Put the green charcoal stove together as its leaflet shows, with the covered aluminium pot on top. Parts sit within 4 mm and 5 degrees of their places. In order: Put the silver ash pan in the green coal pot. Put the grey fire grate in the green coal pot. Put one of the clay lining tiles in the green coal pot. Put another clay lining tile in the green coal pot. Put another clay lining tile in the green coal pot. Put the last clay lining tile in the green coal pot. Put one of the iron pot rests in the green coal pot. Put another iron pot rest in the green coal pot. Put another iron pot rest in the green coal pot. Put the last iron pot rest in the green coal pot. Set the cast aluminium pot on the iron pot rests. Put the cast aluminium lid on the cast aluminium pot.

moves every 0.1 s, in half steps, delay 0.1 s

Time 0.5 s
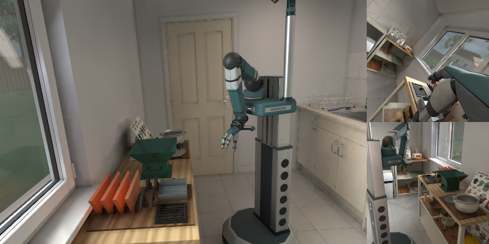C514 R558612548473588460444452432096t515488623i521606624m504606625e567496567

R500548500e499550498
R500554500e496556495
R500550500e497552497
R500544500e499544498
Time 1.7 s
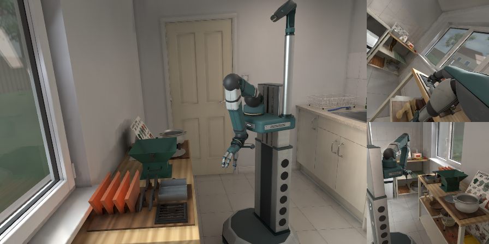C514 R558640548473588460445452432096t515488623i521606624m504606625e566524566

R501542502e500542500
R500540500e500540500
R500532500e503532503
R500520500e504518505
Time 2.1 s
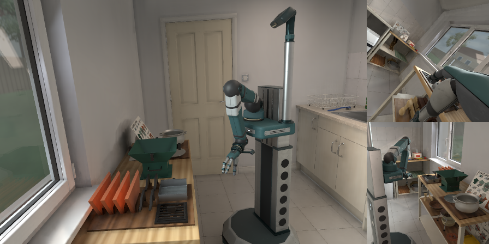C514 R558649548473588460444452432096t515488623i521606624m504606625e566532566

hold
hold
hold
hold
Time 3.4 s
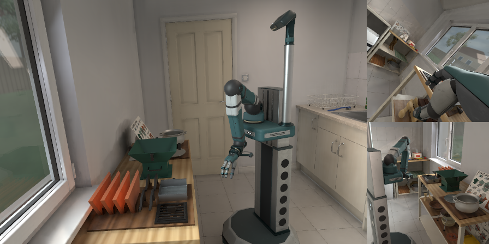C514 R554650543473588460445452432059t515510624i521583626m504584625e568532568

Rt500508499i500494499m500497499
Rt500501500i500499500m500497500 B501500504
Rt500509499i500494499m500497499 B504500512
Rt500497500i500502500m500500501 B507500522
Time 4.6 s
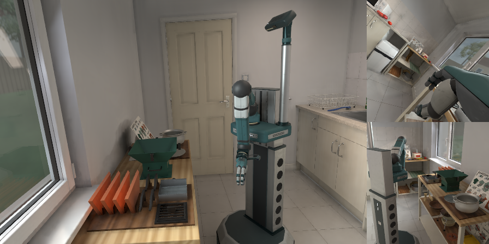C514 R570650520486588454466452419051t515514624i521580625m504581626e575532550

B528502581
B529502582
B529502585
B529502587
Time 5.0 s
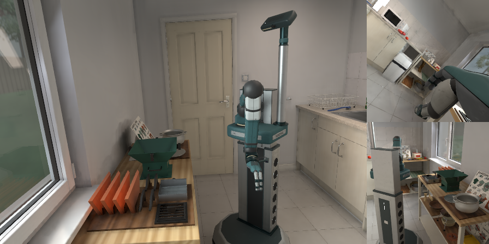C514 R587650505497588452486452413051t515514624i521580625m504581626e585532535

B529503586
B530503585
B529502582
B528502579
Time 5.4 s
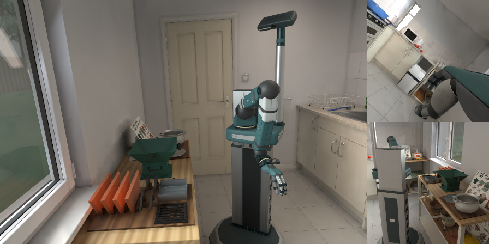C514 R610650494509588453508452413051t515514624i521580625m504581626e600532523

B526502576
R501500502 B525502573
B522502566
B521502560
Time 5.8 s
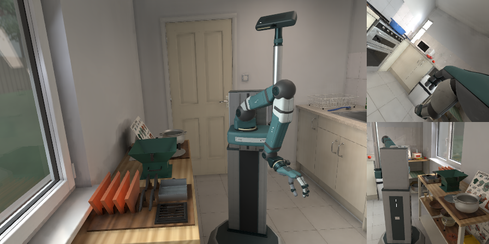C514 R630650489519588456527452416051t515514624i521580625m504581626e615532515

B518501553
B516501545
R498500501 B513501538
B510501531
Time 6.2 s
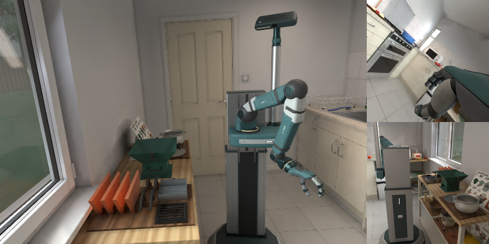C514 R645650488525588459539452421051t515514624i521580625m504581626e627532511

B507501522
R500498500 B504501513
R497498499 B501501505
B495501502
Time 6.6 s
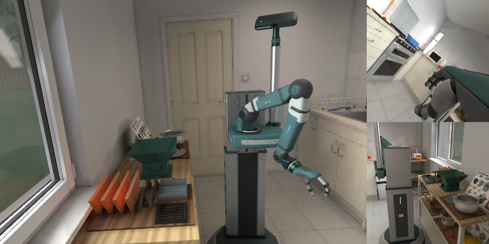C514 R650650488527588460543452423051t515514624i521580625m504581626e632532510

B487501503
R501500502 B479501506
B471500509
B464500512
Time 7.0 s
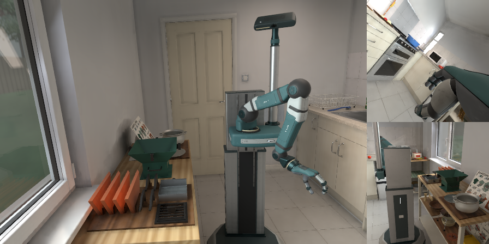C514 R651650496528588461543452423051t515514624i521580625m504581626e633532518

B457500513
B451500514
B445499516
B440499517
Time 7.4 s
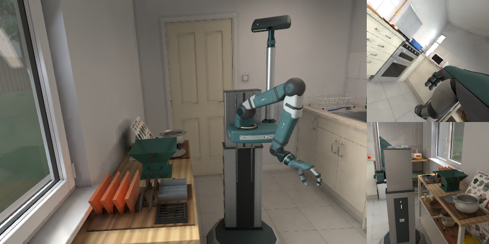C514 R655650514528588461545452425051t515514624i521580625m504581626e635532533

B436499516
B432499516
B428498517
B426498518
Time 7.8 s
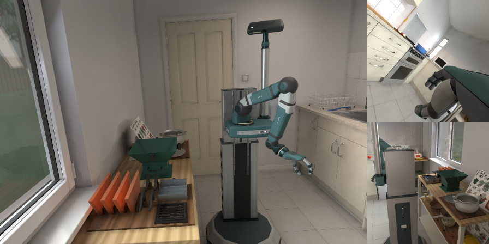C514 R660650544530588462548452426051t515514624i521580625m504581626e639532561

B425498516
B425498515
B425498515
B426498514
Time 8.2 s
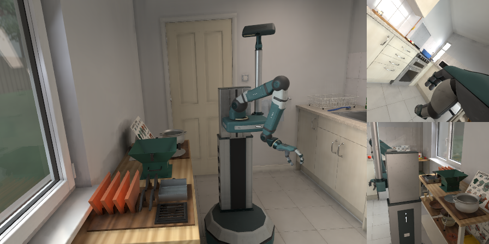C514 R664650578532588464551452429051t515514624i521580625m504581626e643532594

B427498513
B431499512
B434499511
B438499511
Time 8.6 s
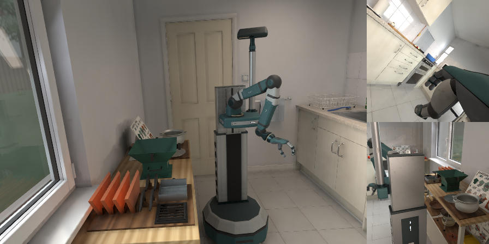C514 R667650611533588465554452431051t515514624i521580625m504581626e645532626

B444499511
B450499509
B456499508
B462499507
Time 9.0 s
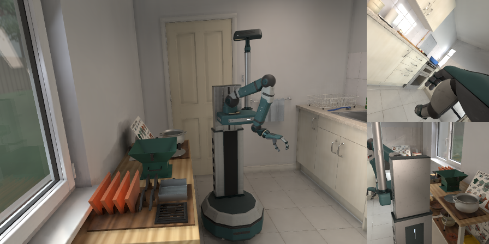C514 R668650636534588466556452433051t515514624i521580625m504581626e646532651

B469499505
B477499503
B484499501
B492500500
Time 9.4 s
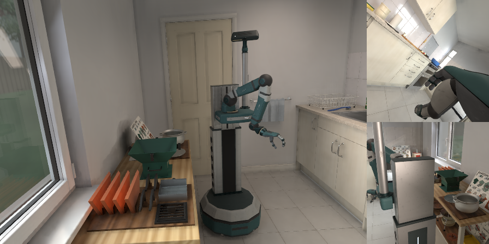C514 R668650650535588467558452434051t515514624i521580625m504581626e645532667

hold
hold
hold
hold
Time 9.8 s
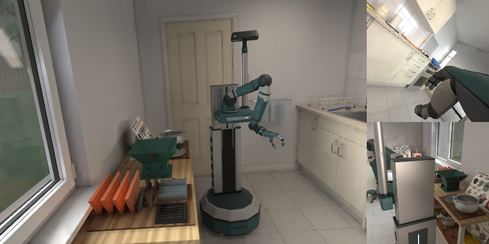C514 R668650650535588467557452434051t515514624i521580625m504581626e645532668

hold
hold
R490498478499504503500
R477498455498510505500
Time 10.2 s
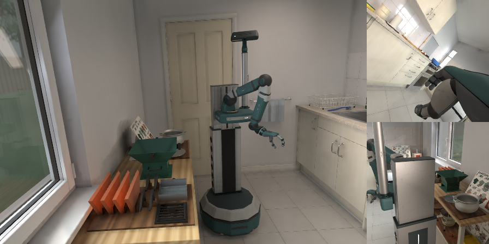C514 R668650650535588467557452434051t515514624i521580625m504581626e645532668

R461496425497516508500
R451496404495520509500
R445494391494522511500
R442494388495520513500
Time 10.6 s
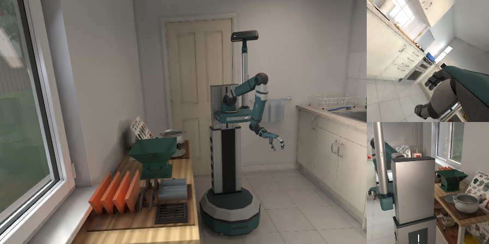C514 R658650631524588460551453428051t515514624i521580625m504581626e634528661

R437494388495520513500
R433494388497520512500
R426496391497520512500
R419494396497518512500
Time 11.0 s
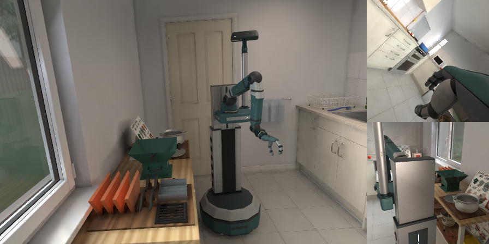C514 R647649610512589456545456423051t515514624i521580625m504581626e624526658

R413494402498518514500
R409494408500518513500
R404496412499518512500
R401496418499516512500
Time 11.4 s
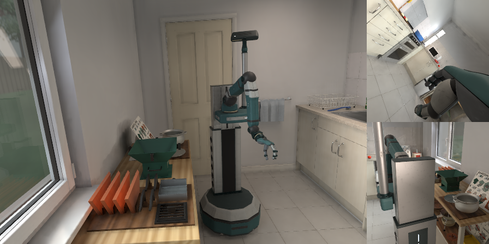C514 R629648590498589455539459418051t515514624i521580625m504581626e612525654

R395496425500516513500
R390496429501516511500
R388496433501516511500
R387496437501516511500
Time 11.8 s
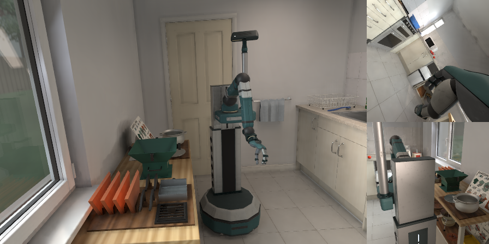C514 R607647574486588455532462413051t515514624i521580625m504581626e601527651

R384494444502516510500
R381496447502516510500
R379496452502514510500
R377496458502514510500
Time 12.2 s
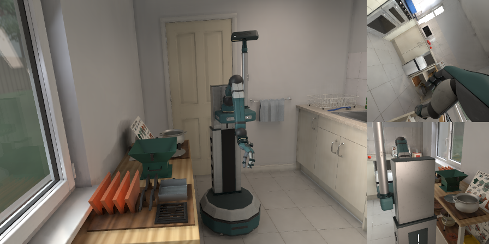C514 R583646563475588459525465410051t515514624i521580625m504581626e590529649

R376496465502514510500
R375496472502514510500
R371496478504514509500
R371496483504514509500
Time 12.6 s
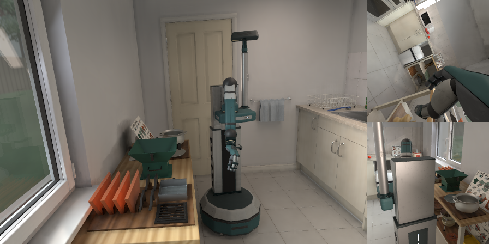C514 R558645555465586464518469407051t515514624i521580625m504581626e579533648

R370496490504514509500
R371496493504514509500
R373496497503514507500
R370496496503514507500
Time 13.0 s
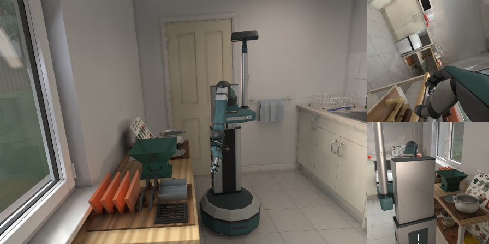C514 R531645553456585471510473404051t515514624i521580625m504581626e568538649

R370498496504512509500
R370496496506512508500
R373496497505512506500
R382496497503510507500
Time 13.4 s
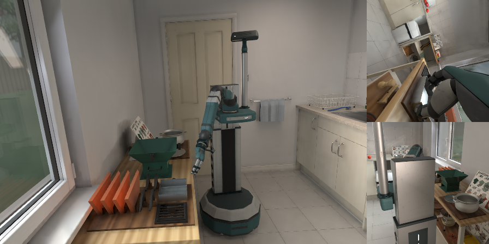C514 R504644552450584479503477403051t515514624i521580625m504581626e557545650

R405498500503508505500
R434498500502506504500
R464498499
R487500500501500502500
